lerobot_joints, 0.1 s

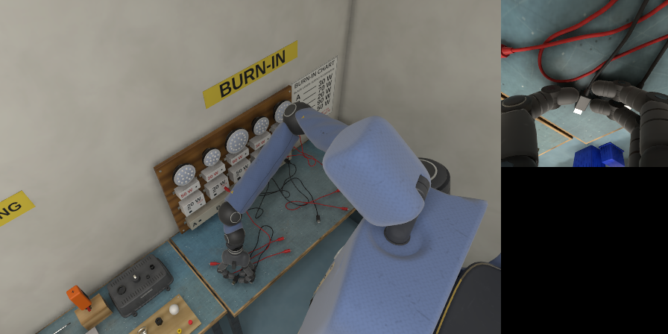R joints 74 29 -117 105 -50 -17 -51, 572 -41 3, -5 18 -98, -86 -51 -6, 16, tips 0 -19 159, 15 19 156, -15 19 160. Torso joints 919. Base. Camera 8 395 1424, 47 -50 -73, -78 -61 -8
{"j1.pos": 73.6, "j2.pos": 28.8, "j3.pos": -116.9, "j4.pos": 105.0, "j5.pos": -49.5, "j6.pos": -16.9, "j7.pos": -50.8, "grip.pos": 10, "thumb_x.pos": 0.0, "thumb_y.pos": -19.4, "thumb_z.pos": 158.7, "index_x.pos": 15.2, "index_y.pos": 18.9, "index_z.pos": 156.3, "middle_x.pos": -15.2, "middle_y.pos": 18.8, "middle_z.pos": 160.3, "t1.pos": 919.1, "forward.pos": 0.0, "left.pos": 0.0, "turn_left.pos": 0.0}

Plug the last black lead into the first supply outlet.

{"j1.pos": 73.1, "j2.pos": 29.1, "j3.pos": -117.0, "j4.pos": 104.6, "j5.pos": -48.3, "j6.pos": -16.9, "j7.pos": -52.0, "grip.pos": 7, "thumb_x.pos": 0.0, "thumb_y.pos": -16.4, "thumb_z.pos": 158.8, "index_x.pos": 15.2, "index_y.pos": 18.0, "index_z.pos": 160.4, "middle_x.pos": -15.2, "middle_y.pos": 13.2, "middle_z.pos": 160.2, "t1.pos": 918.5, "forward.pos": 0.0, "left.pos": 0.0, "turn_left.pos": 0.0}
